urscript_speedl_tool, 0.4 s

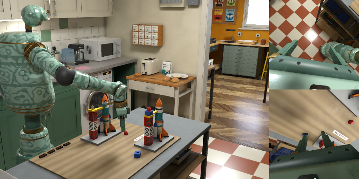R -63 610 1415, 8 100 2, -15 -1 99, 48. L -609 488 2229, 50 87 -4, -8 0 -100, 110. Base. Camera 759, 0 27 96, 100 0 0

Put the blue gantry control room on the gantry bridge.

speedl(in_tool([-0.115, -0.131, 0.154, 0.12, -0.31, 0.66]), a=5) # right
rq_move(143) # right
speedl(in_tool([0.000, 0.000, 0.000, 0.00, 0.00, 0.00]), a=5) # left
rq_move(0) # left
set_base([0.000, 0.000, 0.000])
